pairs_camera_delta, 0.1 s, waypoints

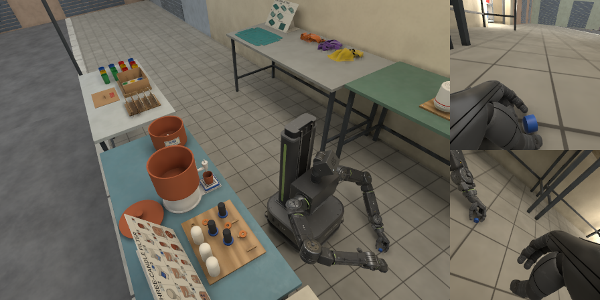R 830 650 1463, 11 74 67, 97 -22 8, 24, tips 13 21 105, 20 57 105, 5 58 105, -9 34 55, -19 34 49. L 1075 685 1834, -33 94 7, -81 -32 49, 24, tips 13 -14 104, 13 -64 105, 5 -36 63, -8 -34 56, -17 -33 50. Base. Camera 1858, -11 -74 -66

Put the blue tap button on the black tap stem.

R: position x=+0 y=+0 z=+0 rotation rx=-0.2 ry=+0.1 rz=-0.4 grip=+1 thumb thumb_x=+0 thumb_y=+0 thumb_z=+0 index index_x=+0 index_y=+1 index_z=+0 middle middle_x=+0 middle_y=+0 middle_z=+0 ring ring_x=+0 ring_y=+0 ring_z=+0 little little_x=+0 little_y=+0 little_z=+0 | L: position x=+1 y=+1 z=+1 rotation rx=+0.0 ry=-0.3 rz=-0.4 grip=+1 thumb thumb_x=+0 thumb_y=+1 thumb_z=+0 index index_x=+0 index_y=-1 index_z=+0 middle middle_x=-1 middle_y=+0 middle_z=+0 ring ring_x=+0 ring_y=+0 ring_z=+0 little little_x=+0 little_y=+0 little_z=-1 | base forward=+0 left=+0 turn_left=+0.0
